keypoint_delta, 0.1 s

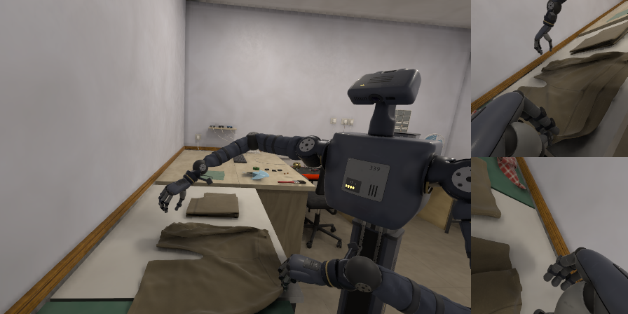R -256 429 894, -27 96 -4, -64 -21 -74, 41, tips 15 19 124, 21 74 126, 4 75 126, -13 76 122, -28 78 109. L 192 479 566, -23 91 35, 82 37 -43, 0, tips 10 -51 120, 21 -56 126, 4 -59 128, -13 -47 122, -28 -49 109. Base. Camera 532, 1 20 98, 100 -6 0

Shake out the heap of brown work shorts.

R500501500497500498503502505t500500500i500500500m500499500r500500500l500500500 L500500500500500500500500500t510478488i499523490m501516492l500500500 B500500500
